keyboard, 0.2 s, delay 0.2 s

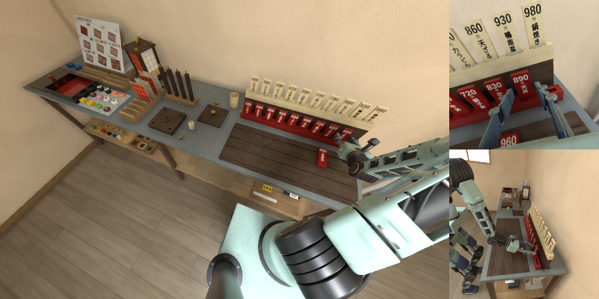R 613 620 452, 38 41 83, 91 0 -41, 55. Base. Camera 718, 0 85 53, 100 0 0

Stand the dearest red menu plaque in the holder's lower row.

> a10 r6 s12 k6 e4 j3
